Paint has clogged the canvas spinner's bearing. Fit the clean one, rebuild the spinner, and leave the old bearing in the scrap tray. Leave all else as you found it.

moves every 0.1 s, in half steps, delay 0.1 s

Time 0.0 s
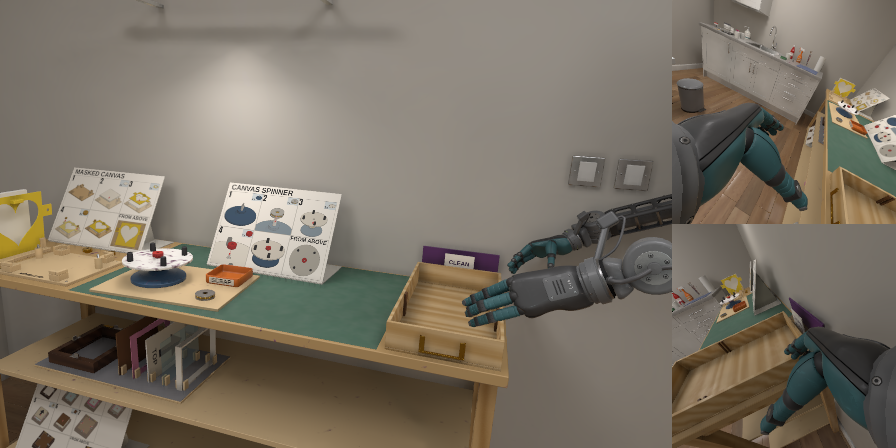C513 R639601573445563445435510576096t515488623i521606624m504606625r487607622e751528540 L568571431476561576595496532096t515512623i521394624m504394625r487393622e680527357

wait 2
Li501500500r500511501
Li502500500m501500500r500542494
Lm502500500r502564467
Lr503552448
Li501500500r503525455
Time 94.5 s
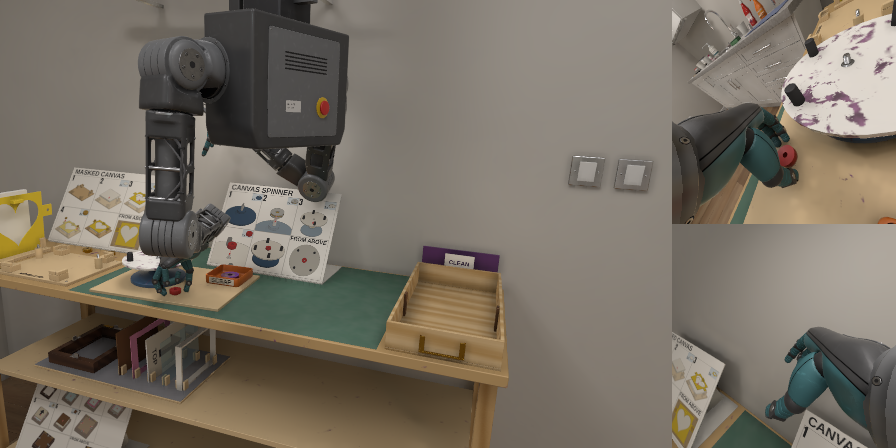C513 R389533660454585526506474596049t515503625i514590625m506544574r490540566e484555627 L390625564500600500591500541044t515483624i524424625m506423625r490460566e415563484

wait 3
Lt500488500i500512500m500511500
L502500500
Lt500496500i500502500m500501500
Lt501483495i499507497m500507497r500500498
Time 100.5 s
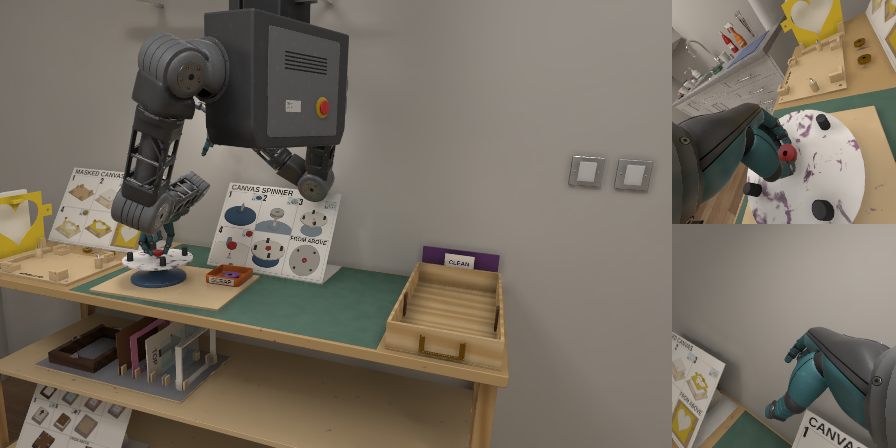C513 R389533660454585526506474596049t515503625i514590625m506544574r490540566e484555627 L369607593500600500598500521023t515471624i524432625m506433625r490457556e390556507

L502496500500608500500
L504496497500612500500e418456417
L504496497502614498500
L502496498502614498500
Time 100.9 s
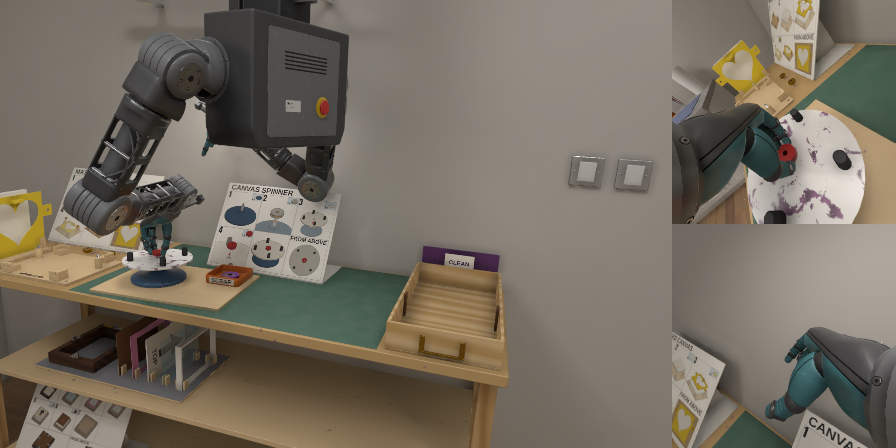C513 R389533660454585526506474596049t515503625i514590625m506544574r490540566e484555627 L369607592499600499584500446023t515471624i524432625m506433625r490457556e374550489

L502496498502610498500e419426465
L502496498500600498500m500508497
L502496498500588498500
L502498498499578496500
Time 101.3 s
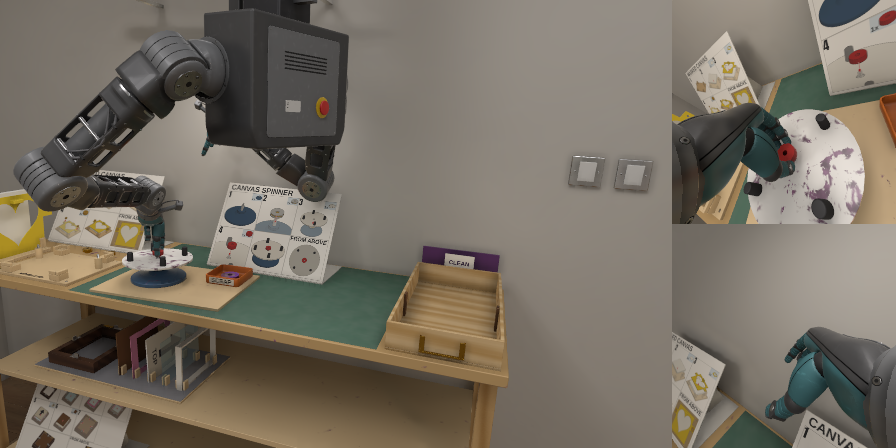C513 R389533660454585526506474596049t515503625i514590625m506544574r490540566e484555627 L369607592499600499520500402023t515470624i524432625m506433625r490457556e358536481

L502498498499572496500
L500498498500566498500
L500498498500564498500
L498498498498566498500
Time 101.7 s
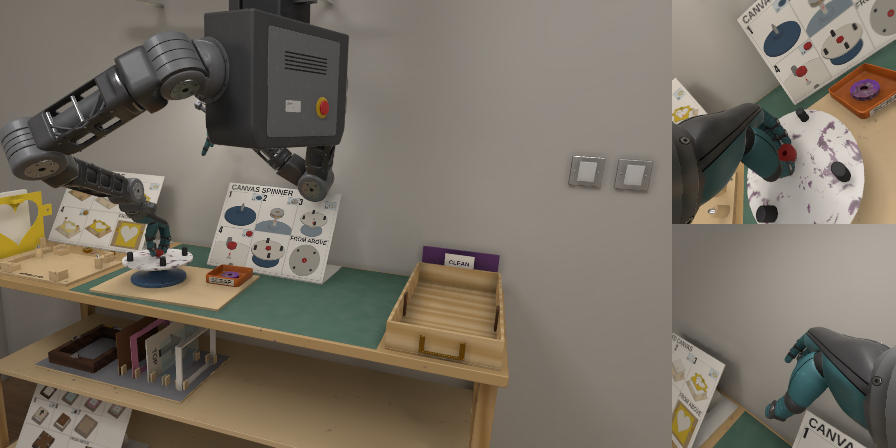C513 R389533660454585526506474596049t515503625i514590625m506544574r490540566e484555627 L368607592499600500467500406023t514470624i524432625m506433625r490457556e348523488

L498498498498572500500
L498498498498576500500
L498500498498588498500t503486496m500509497
L498500500498602498500
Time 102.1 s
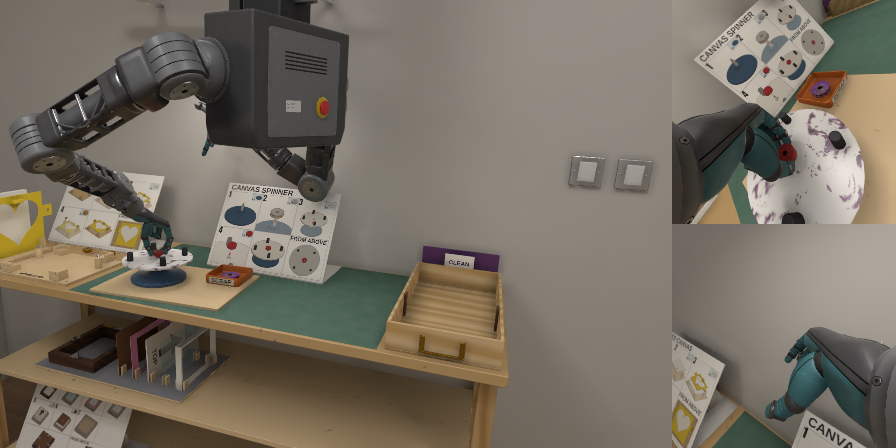C513 R389533660454585526506474596049t515503625i514590625m506544574r490540566e484555627 L368607592499600501424500435023t515470624i524432625m506433625r490457556e348522497

L498500500498610500500e527492611
L498500500498612500500
L498500500498612500500t502488497i499509498m500506498
L498500502498612502500t501490497i499508498m501505498
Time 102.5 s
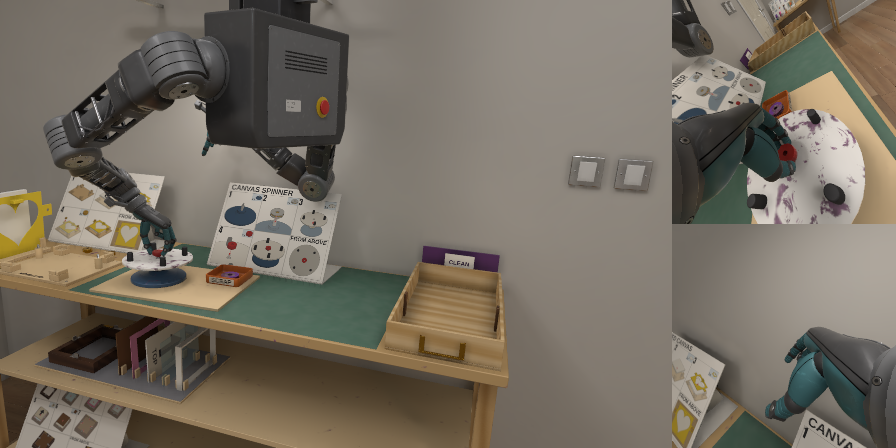C513 R389533660454585526506474596049t515503625i514590625m506544574r490540566e484554627 L368607593501600501400500508023t516471624i524432625m506434625r490457556e354522518

L498500502498612502500e551478592
L498500502498612502500e549490570
L496500503500604502500t501487497i499509498m500506498e541508541
L498500502500592502500t502483495i498512497m499509497e526514517
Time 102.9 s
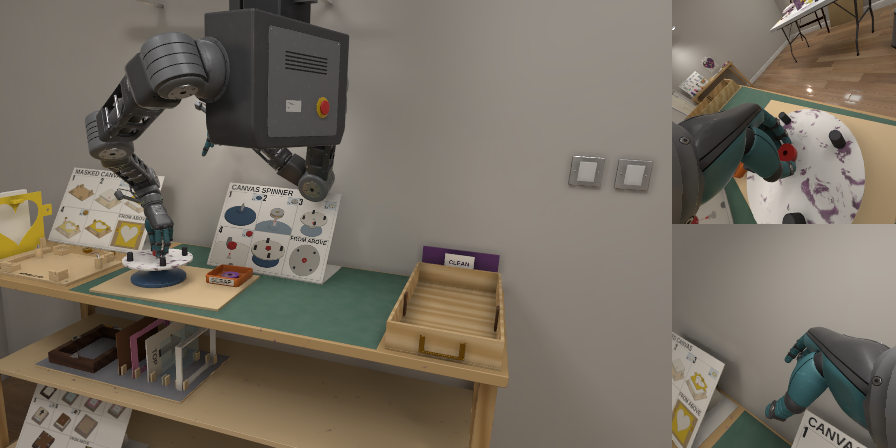C513 R389533660454585526506474596049t515503625i514590625m506544574r490540566e484555627 L368607593501600500438500579023t515471624i524432625m506433625r490457556e365519537

L498498502500562502500t502481494i498513496m499510496
L498498502500526502500i498513497m500510497
Lt502482495i498512497m500509497
hold
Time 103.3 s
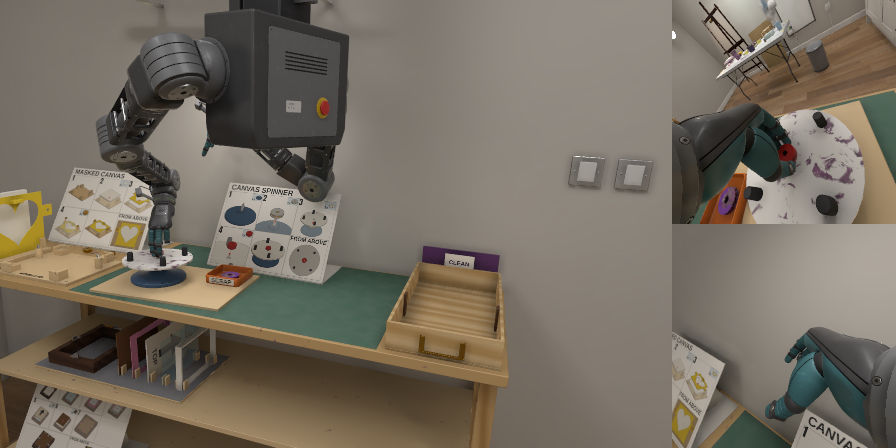C513 R389533660454585526506474596049t515503625i514590625m506544574r490540566e483555627 L368607593500600499481501598023t515471624i524433625m506434625r490457556e368521540

Lt502485495i499510497m500507497
L498498500t501493498i500505499m500503499
L500498498502496500500t500501500i500499500m500499500
L500498498502494500500t500502500i500497500m500497500
L500498498502494500500t500504500i500495500m500495500
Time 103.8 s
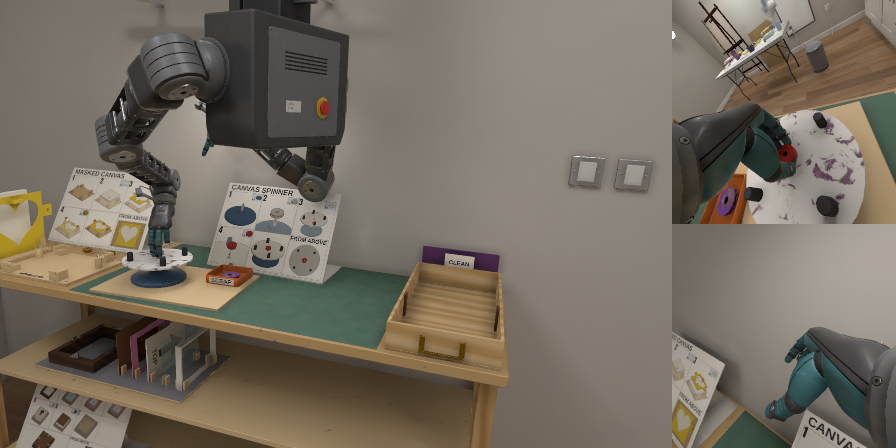C513 R389533660454585526506474596049t515503625i514590625m506544574r490540566e483555627 L368607593500600500479500598027t515474624i524431626m505432625r490457556e367521539

L500500498500482500500t500509500i500491500m500491500r500501503
L500502500500464500500t501510500i500494500m501493500r500503506
L502502500500442500500t500506500r500503507
L500500500500420500500r500502506
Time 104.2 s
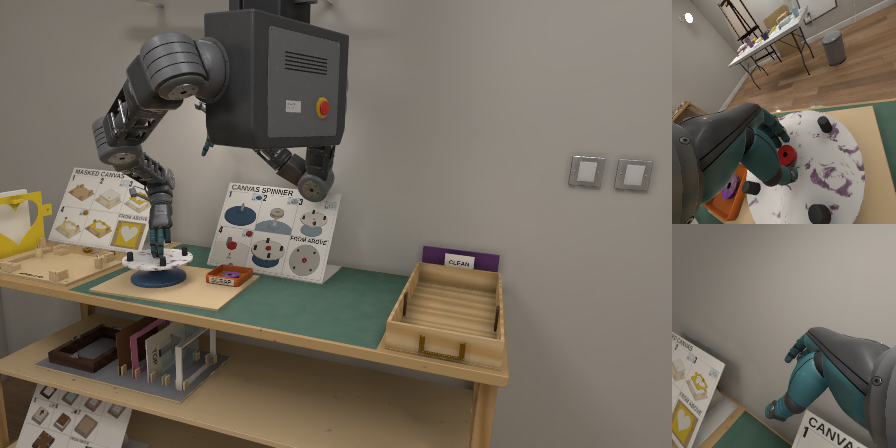C513 R389533660454585526506474596049t515503625i514590625m506544574r490540566e483555627 L368607593500600500455500589044t515483624i524424626m506424625r490460561e367522537

L500502498500404500500r500500504
L500502498502394500500r500500503
L500502498502390500500e460524414
L498500500502390498500
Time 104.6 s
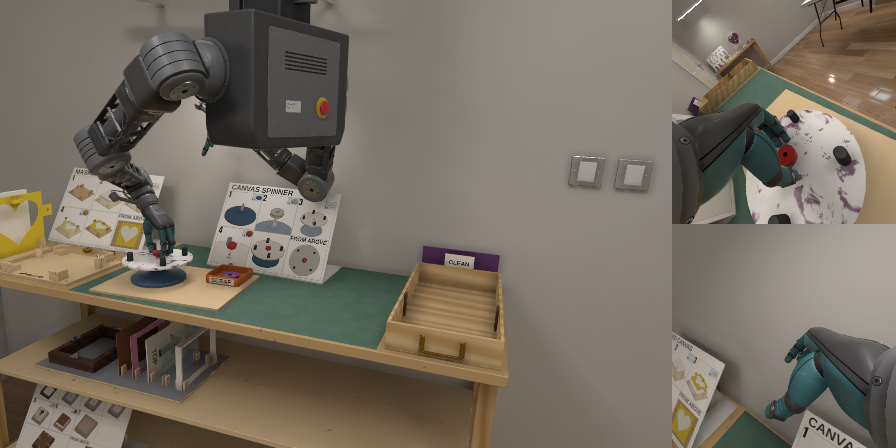C513 R389533660454585526506474596049t515503625i514590625m506544574r490540566e484555627 L368607592499600500406499534044t515483624i524424626m506424625r490460565e361527524

L500498502502390498500
L502500500502388500500
L502498498502390500500e485520385
L502498498502392500500
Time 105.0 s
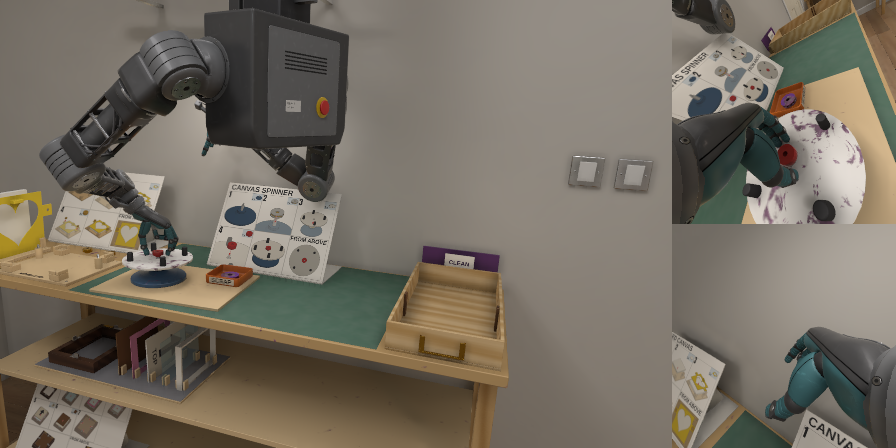C513 R389533660454585526506474596049t515503625i514590625m506544574r490540566e484555627 L368607592500600499407499463044t515483624i524424626m507424625r490460566e357532506

L502498500502400500500
L504498501504412499500e514518428
L504496501504418499500
L504498501502420500500
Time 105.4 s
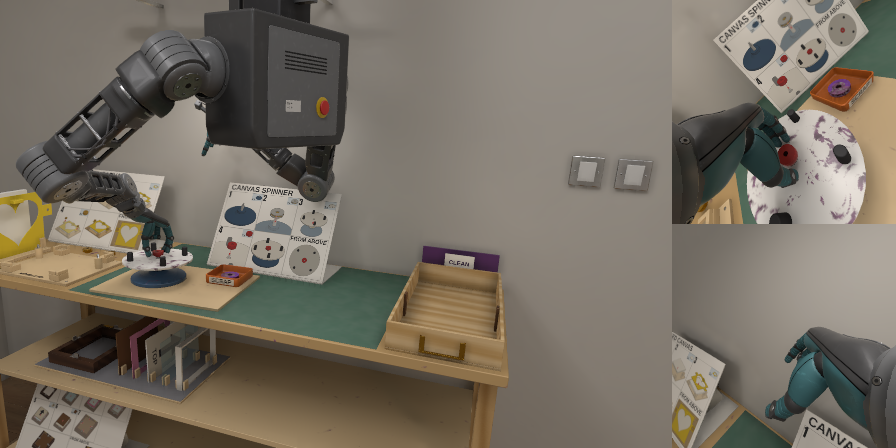C513 R389533660454585526506474596049t515503625i514590625m506544574r490540566e484555627 L368607592500600499461500408044t515483624i524424626m507424625r490460566e358536485

L504498501500420500500
L504500501500416500500
L502500502500406502500
L500500500500398502500
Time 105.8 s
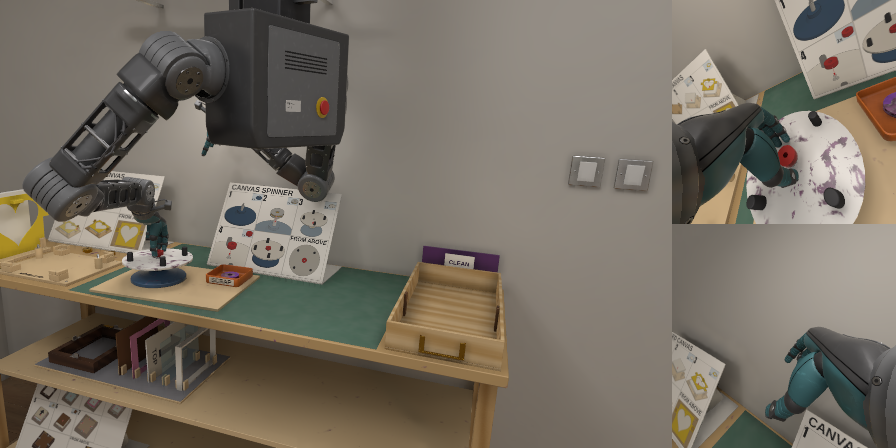C513 R389533660454585526506474596049t515503625i514590625m506544574r490540566e484555627 L369607592501600499513499401044t515483624i524424626m507424625r490460566e365542480

L500500502500392502500
L500500502500388502500
L502500502500388502500
L502500500498388502500e592534583
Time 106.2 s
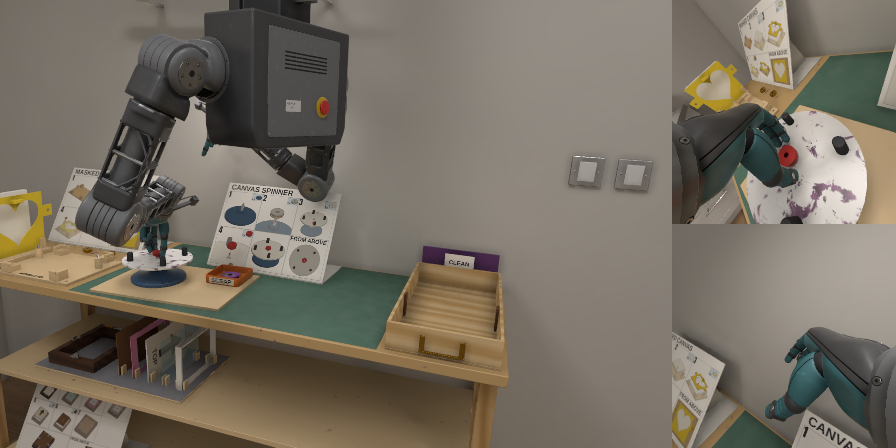C513 R389533660454585526506474596049t515503625i514590625m506544574r490540566e484555627 L368606593501600501581499441044t515483624i524424626m507424625r490460566e385556484

L502502500498388500500
L500502502498388500500e566502605
L504502501498398500500e524486599
L502500502496416501500e486478582
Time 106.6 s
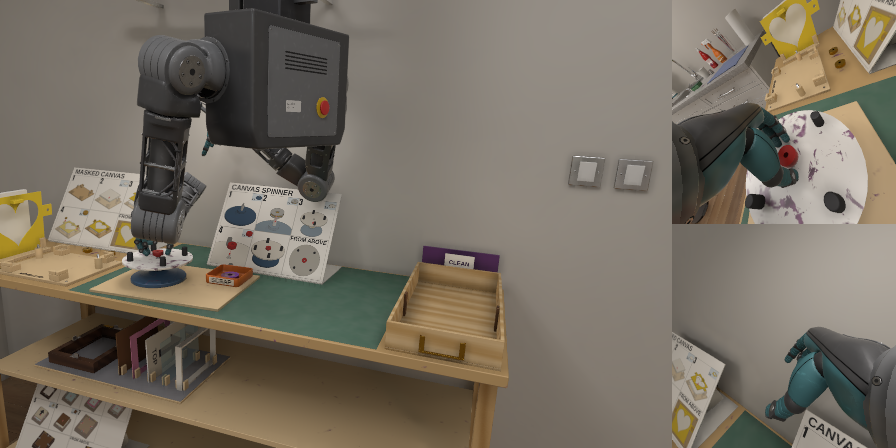C513 R389533660454585526506474596049t515503625i514590625m506544574r490540566e483555627 L368607593501600501598499518044t515483624i524424626m507424625r490460566e403560503

L500498500496450501500
L502498502498482500500
Le495496503
hold
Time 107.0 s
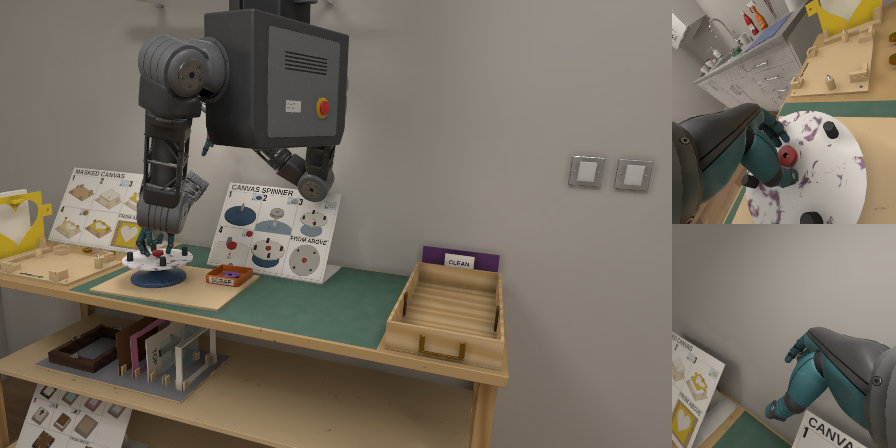C513 R389533660454585526506474596049t515503625i514590625m506544574r490540566e483555627 L369607593500600500588500548044t515483624i524424626m507424625r490460566e402557514

hold
L502498502500502500500t500494500i500506500m500505500
L504498501500504500500t500496500i500502500m500501500e487498498
L502498502500504500500t501482496i499509498m500508498r500500498e481496496
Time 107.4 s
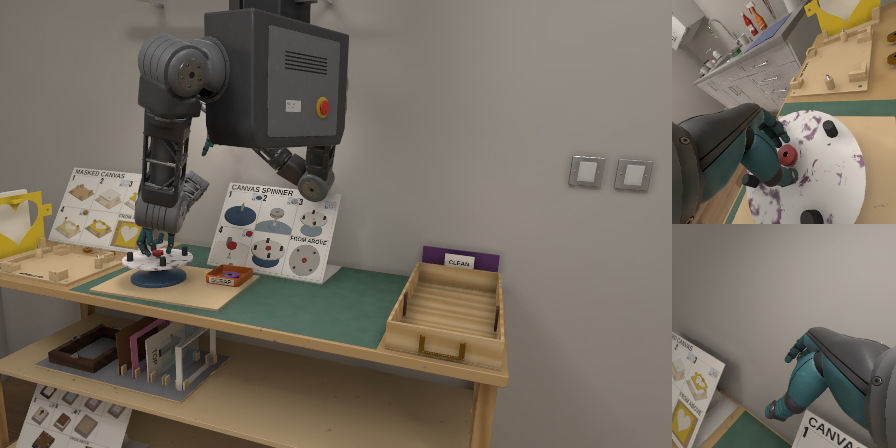C513 R389533660454585526506474596049t515503625i514590625m506544574r490540566e484555627 L369607593500600500588500547039t515480624i524427626m506426625r490460566e401557514

L500500500500504500500t500496500i500506500m500504500r500500501e483498495
L500500500500504500500t500498500i500504500r500500501e489500496
L500500500500508500500t500506501i500497500m500502501
L500500500500522500500i500497500m500504501
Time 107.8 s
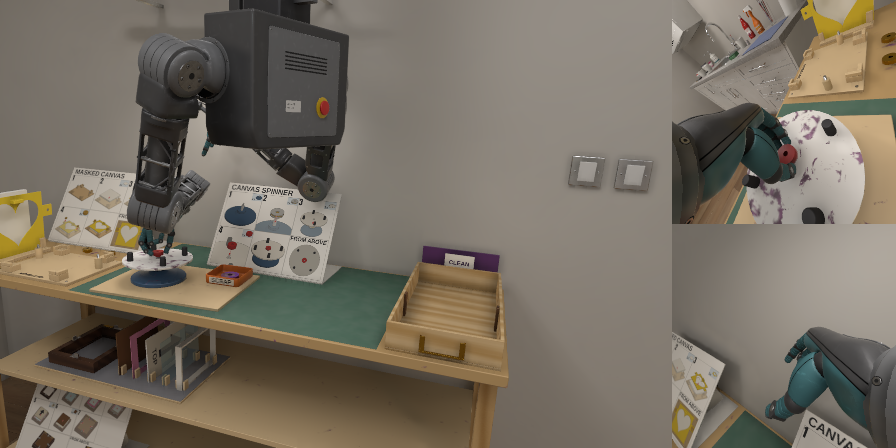C513 R389533660454585526506474596049t515503625i514590625m506544574r490540566e484555627 L369607593500600500590500544028t515474624i524432625m507431625r490460566e397557513

L500500500500540500500
L500500500500564500500t501482496i499510498m499507497r500500498
L502500502500586498500t503465488i498519495m499513493r500500497
L502498502500600498500t505457480i498523492m499518490r500500497
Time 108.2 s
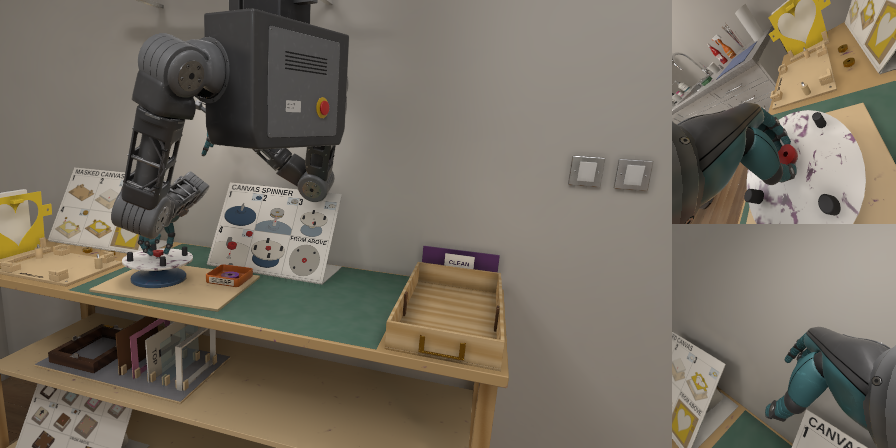C513 R389533660454585526506474596049t515503625i514590625m506544574r490540566e483555627 L369607593500600500600500508024t515472623i523432625m506434625r490460565e393557505

L500496502502606500500t504468486i498518494m500515493r500500497
L501496504502610500500t503477491i498514496m500511495r500500497
L503496504502612500500t503479493i498513497m501510496r500500497e417448433
L503496505502612500500t503482494i499511497m501509497r500500497
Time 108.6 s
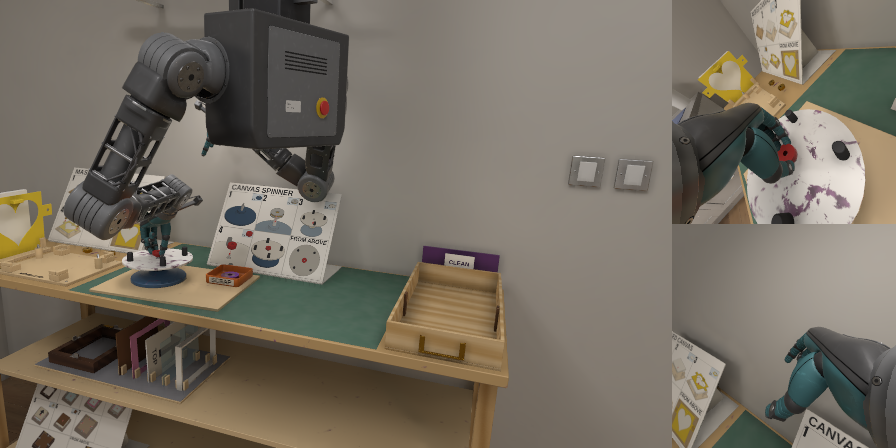C513 R389533660454585526506474596049t515503625i514590625m506544574r490540566e483555627 L369607592500600499576500435022t514470623i523433625m505434624r490460561e379553487

L505496505502610498500t503484495i499510497m501508497r500499497
L505498505502600498500t503486496i499508498m500506498
L507498503502588498500t504487496i499507498r500499498
L507498503502580498500t505484495i499507498m500507497r500499498
